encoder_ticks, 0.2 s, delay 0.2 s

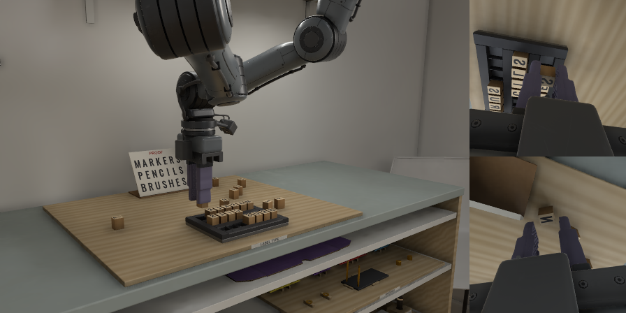R joints 19 -1 -20 57 -18 -74 6, 490 -104 57, 0 0 -100, 50 -87 0, 29. L joints -20 5 -43 99 48 -76 85, 215 67 74, 0 0 -100, 100 0 0, 19. Torso joints 760. Base. Camera -478 503 296, 79 -59 -17, -60 -80 0
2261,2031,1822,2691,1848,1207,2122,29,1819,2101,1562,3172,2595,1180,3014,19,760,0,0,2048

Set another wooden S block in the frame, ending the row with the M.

2263,2032,1818,2679,1851,1218,2121,29,1813,2094,1578,3158,2562,1195,3030,9,761,0,0,2048
